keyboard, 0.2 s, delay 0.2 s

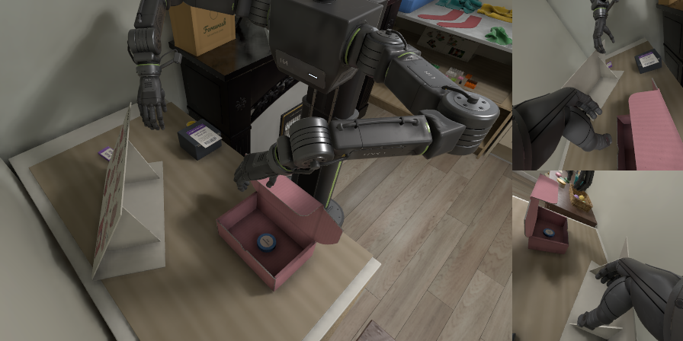R -259 550 713, 5 100 4, 5 4 -100, 65, tips 13 1 105, 18 78 106, 3 78 105, -11 79 102, -23 79 90. L 15 519 449, 3 99 13, 96 1 -29, 35, tips 12 -15 104, 17 -63 106, 3 -64 106, -11 -64 102, -23 -65 92. Base. Camera 824, 1 73 68, 100 -2 0

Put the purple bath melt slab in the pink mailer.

R> a36 r25 w13 i1 e6 x1
